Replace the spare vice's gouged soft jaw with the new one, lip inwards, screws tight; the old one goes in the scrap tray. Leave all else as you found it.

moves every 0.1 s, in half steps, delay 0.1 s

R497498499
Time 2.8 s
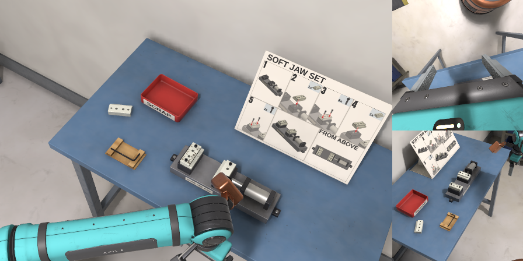C556 R517764331500600500417500555110

E493509
E474533
E448567
E422600
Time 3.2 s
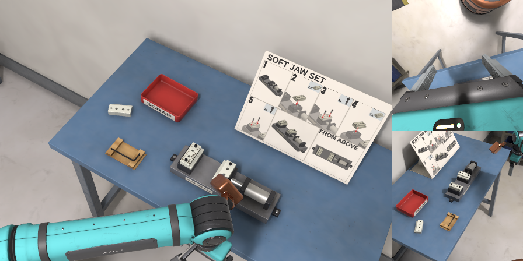C556 R517764331500600500417500555110

E404625
E396635
E399630
E415610
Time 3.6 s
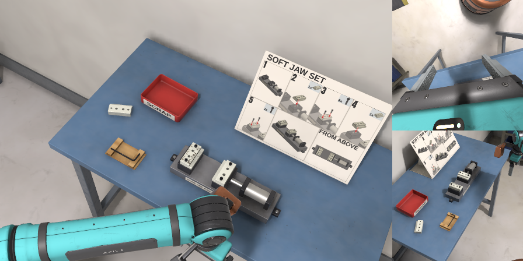C556 R517764331500600500417500555110

E441577
hold
hold
hold
